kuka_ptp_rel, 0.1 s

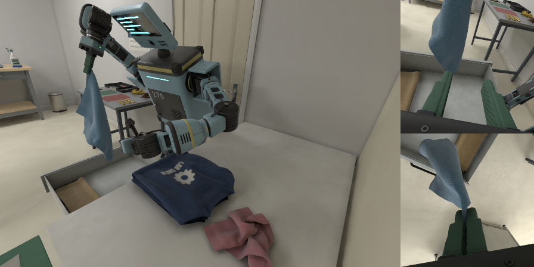R joints 156 15 -100 89 -72 92 -58, 496 -47 1234, 37 -11 -92, 74 63 22, 3. L joints 95 53 -86 85 -26 69 -95, 490 169 976, -23 -92 -32, -97 24 1, 40. Torso joints 437. Base. Camera 894 807 1353, -75 -51 -43, -58 81 4

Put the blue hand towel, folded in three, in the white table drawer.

R: PTP_REL {A1 0.01, A2 0.64, A3 0.35, A4 0.80, A5 -0.81, A6 -0.76, A7 -3.45}
R: GRIP(2.6)
L: PTP_REL {A1 0.58, A2 -0.25, A3 -0.37, A4 -0.33, A5 0.26, A6 0.08, A7 0.01}
SET_torso({t1 -0.9})
